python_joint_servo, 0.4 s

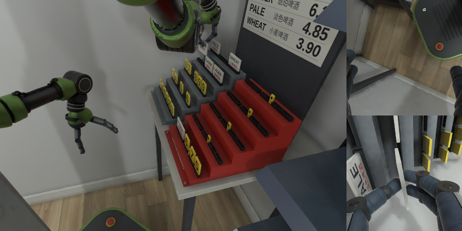R joints -20 50 58 -27 -84 -119, 754 -6 247, 3 16 -99, -76 65 8, 0, tips 0 -10 144, 12 6 146, -12 8 145. L joints 3 -29 114 2 -110 -40, 241 165 -28, 14 -44 -89, -83 43 -35, 126, tips 0 75 145, 12 -74 147, -12 -74 147. Torso joints 669. Base. Camera -70 -391 549, 65 43 -62, 55 -83 1
right.servo_j([-0.353, 0.879, 1.015, -0.475, -1.463, -2.080])
right.gripper.move(0.000)
right.move_thumb(0.000, -0.010, 0.144)
right.move_index(0.012, 0.006, 0.146)
right.move_middle(-0.012, 0.008, 0.145)
left.servo_j([0.059, -0.511, 1.987, 0.036, -1.920, -0.703])
left.gripper.move(0.126)
left.move_thumb(0.000, 0.075, 0.145)
left.move_index(0.012, -0.074, 0.147)
left.move_middle(-0.012, -0.074, 0.147)
torso.move(0.669)
base.move(0.000, 0.000, 0.000)

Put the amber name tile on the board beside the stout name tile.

right.servo_j([-0.335, 0.676, 1.470, -0.465, -1.688, -2.209])
right.move_thumb(0.000, 0.000, 0.139)
right.move_index(0.012, -0.005, 0.141)
right.move_middle(-0.012, 0.002, 0.142)
left.servo_j([0.058, -0.511, 1.987, 0.036, -1.921, -0.701])
base.move(0.000, 0.000, 0.001)
